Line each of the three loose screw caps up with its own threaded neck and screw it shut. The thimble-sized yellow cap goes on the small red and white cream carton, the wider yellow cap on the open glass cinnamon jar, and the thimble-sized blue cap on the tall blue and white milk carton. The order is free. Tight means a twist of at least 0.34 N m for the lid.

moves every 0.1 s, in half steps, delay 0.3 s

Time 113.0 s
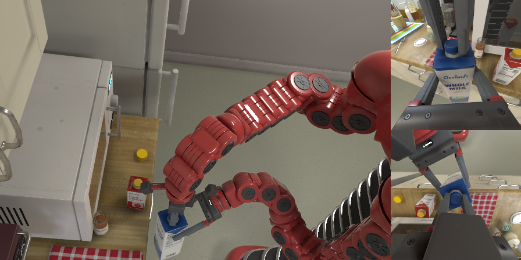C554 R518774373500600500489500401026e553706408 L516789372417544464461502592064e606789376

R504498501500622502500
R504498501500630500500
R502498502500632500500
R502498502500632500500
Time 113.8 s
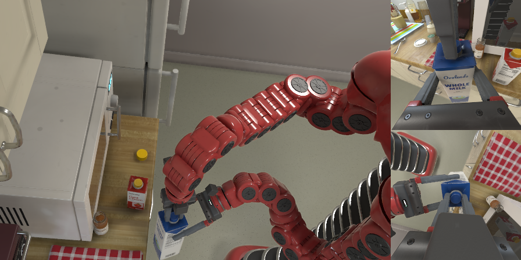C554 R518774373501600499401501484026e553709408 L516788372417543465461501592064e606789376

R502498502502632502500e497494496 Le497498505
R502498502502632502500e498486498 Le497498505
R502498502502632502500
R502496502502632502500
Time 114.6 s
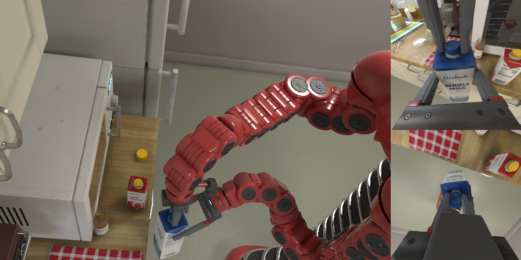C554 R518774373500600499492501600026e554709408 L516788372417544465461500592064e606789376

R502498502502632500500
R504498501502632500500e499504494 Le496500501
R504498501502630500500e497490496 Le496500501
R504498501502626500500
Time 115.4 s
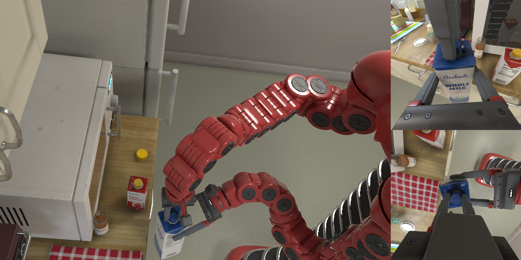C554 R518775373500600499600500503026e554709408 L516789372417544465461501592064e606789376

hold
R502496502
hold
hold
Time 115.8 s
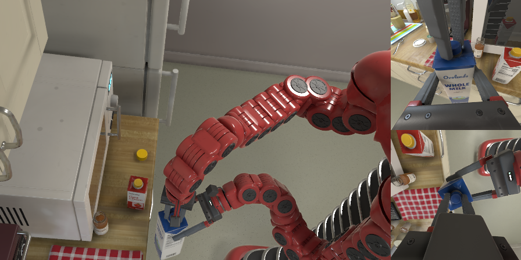C554 R518775373500600500598500480026e554710407 L517789372417543466463502593064e607789375

hold
R504498499500512500500
R502498502500518500500
R502498502500518500500
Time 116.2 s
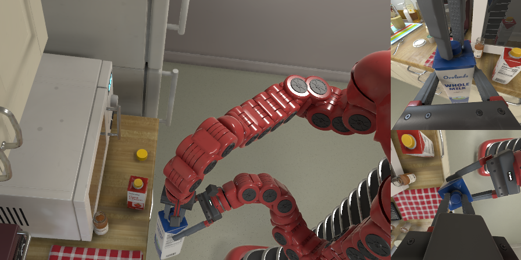C554 R518775373500600500598500480026e554710407 L516788372417543466463502593064e607789376

L504492499500494502500
hold
R504496499
hold
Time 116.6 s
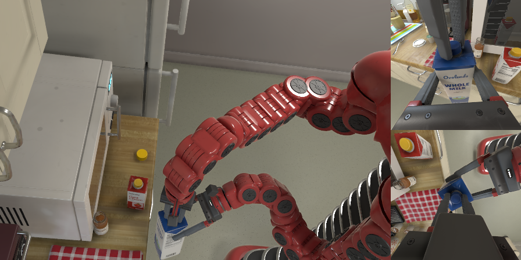C554 R518775373500600500596500474026e554710407 L516789372417544466463502593064e607789375

R504498499500504500521
L504494499
hold
hold
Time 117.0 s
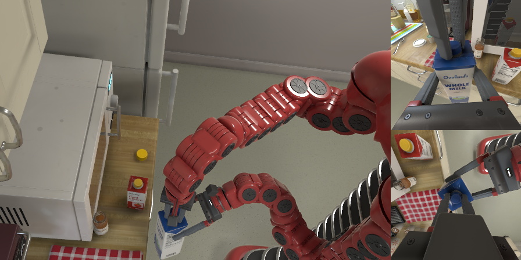C554 R518775373500600500596500473026e554710407 L516788372417543466462501593064e607789376

R504496499 L504494501
R504490499 L506494511500502500500
R502482502 L506492525500504500500
R500472512496500499500e490486516 L508492551500506502500e498498510
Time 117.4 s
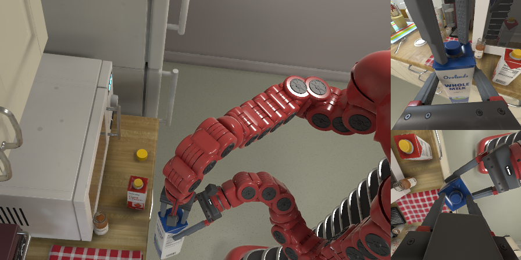C554 R518775373500600500596500472047e554710407 L516788372417543464460501592064e606789377

R498464527493502495500e485480533 L510492575498508502500e499494533
R494458550488504490500e477474558 L512492601498512502500e504492552
R488458567486506488500e473468571 L512490618500514500500e509486567
R480458576491510491500e475462571 L514490625502516502500e509484569
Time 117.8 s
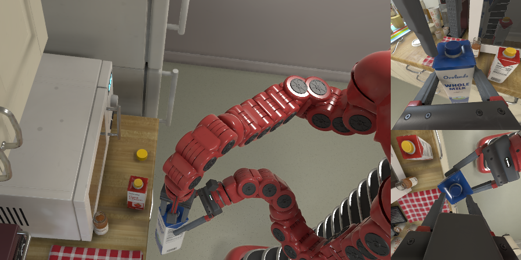C554 R518772374501600499596499471047e553709408 L517788377417543466463501593064e606789378

R476458577497514496500e483458557 L513488623502514502500e509480569
R477460562507518503500e493458533 L509484620500512502500e502476575
R479460550513520508500 L501474611500508500500e492466580
R485468533514516510500 L490460601500504500500e479452586
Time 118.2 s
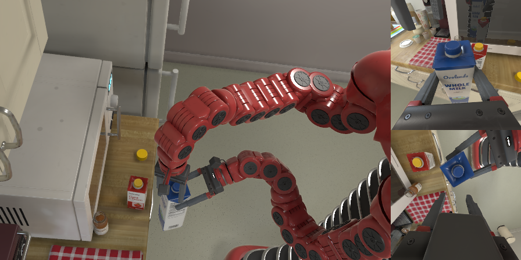C554 R515764386506599492594492467047e550703419 L518788398414543472470501595064e607787388

R491478520511512508500 L476444593502498500500
R497488509 L463434585502492502500
L454428580502490502500
L448436579502496502500
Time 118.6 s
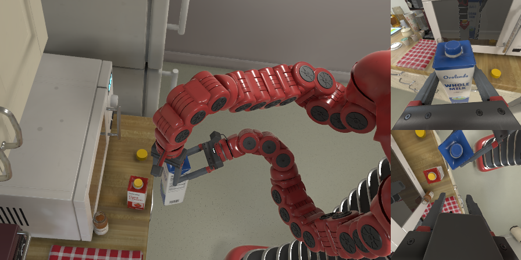C554 R511758395501600498590498457047e549697424 L517784418413543475473502596064e607781403

L444450582502504500500
L439472587502516500500
L434486593500526500500
L430502598500532500500
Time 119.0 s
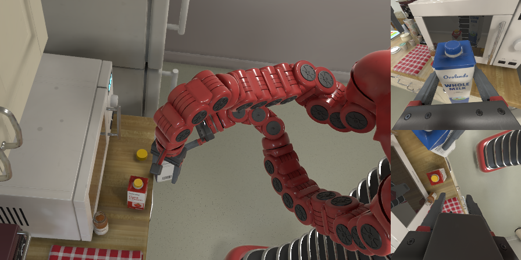C554 R510758396500600500589500455047e550695424 L509774434415543471469502595064e599767419

L431506600500534500500
L434510595500534500500
L439512591500534500500
L451514573500528502500
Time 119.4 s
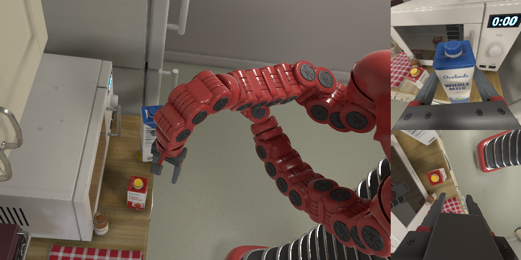C554 R510758395500600500589500455047e550695424 L496773451411543484482502598064e590757426

L466518554500522500500
L480518529500514500500
L493518509
L500510500
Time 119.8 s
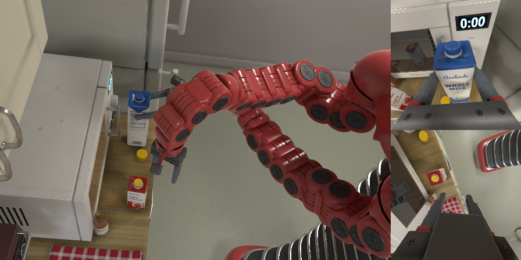C554 R510758396500600500589500455047e550695424 L485777467409543500501501600064e581749429

L503506493
L503500493
hold
L503498495
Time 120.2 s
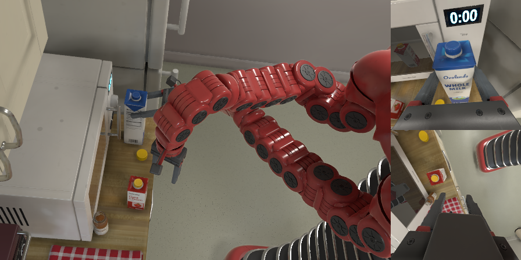C554 R510758395500600500589500455047e550695424 L483781471410543504505501600064e579745430

hold
hold
hold
hold
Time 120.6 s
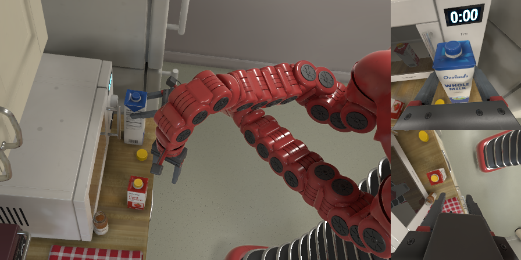C554 R510758395500600500589500455047e550695424 L483781471410543505506501600064e578744430

R502498498
hold
hold
L501500496500500500517
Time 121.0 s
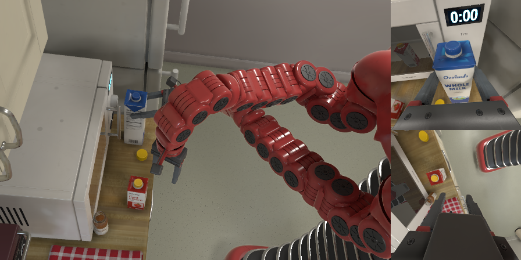C554 R510758395500600500589500455047e550695424 L483781470410543505505501600064e578744431

hold
hold
L503496495
L509494494
L517490495
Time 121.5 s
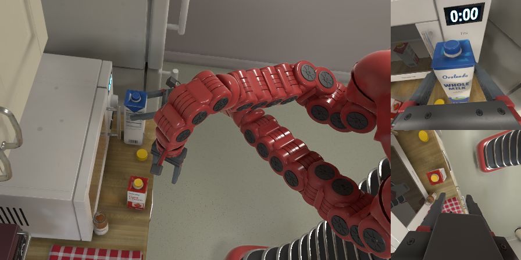C554 R510758395500600500589500455047e550695424 L483781471410543505505501600080e578744431

L534482495e528536496
L553472492e544542495
L571464491
L580466483501498506500
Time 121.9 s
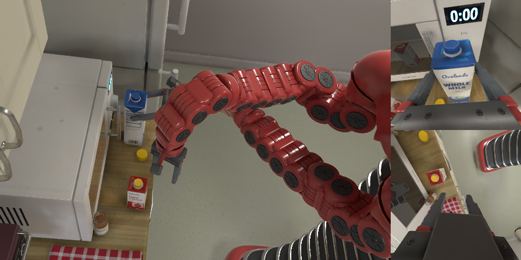C554 R510758395500600500589500455047e550695424 L483781471410543505506501600080e579746430

L576480468502494512494
L563498450503490518500
R502498498 L545516428503488522494
L530534408503488522494
